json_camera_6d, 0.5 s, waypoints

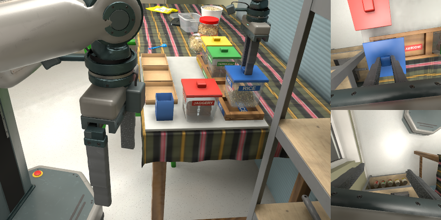R -82 96 529, -4 85 53, 17 -51 84, 128. L 274 -139 1061, -4 85 53, -10 -53 84, 29. Base. Camera 607, 4 -85 -52
{"right": {"position": [-0.082, 0.096, 0.529], "rotation": [-0.985, -0.125, 0.123, 0.170, -0.513, 0.841], "gripper": 0.128}, "left": {"position": [0.274, -0.139, 1.061], "rotation": [-0.994, 0.019, -0.111, -0.104, -0.528, 0.843], "gripper": 0.029}, "base": [0.000, 0.000, 0.000]}

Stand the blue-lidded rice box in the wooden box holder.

{"right": {"position": [-0.082, 0.096, 0.529], "rotation": [-0.985, -0.125, 0.123, 0.170, -0.513, 0.842], "gripper": 0.128}, "left": {"position": [0.271, -0.117, 1.077], "rotation": [-0.994, 0.025, -0.107, -0.104, -0.526, 0.844], "gripper": 0.024}, "base": [0.000, 0.000, 0.000]}
